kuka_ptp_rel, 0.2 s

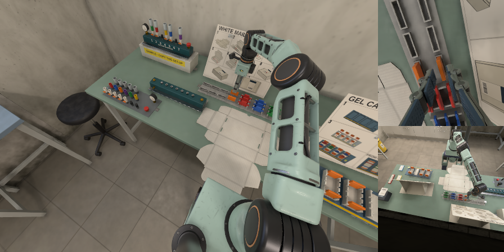R joints -8 72 33 43 -34 72 -57, 672 231 71, -1 -1 -100, 100 -1 -1, 24. Torso joints 402. Base. Camera -21 167 702, 45 25 -86, 48 -88 0

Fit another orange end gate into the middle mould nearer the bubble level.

PTP_REL {A1 -0.09, A2 1.09, A3 -0.32, A4 0.01, A5 -0.17, A6 -1.14, A7 -0.18}
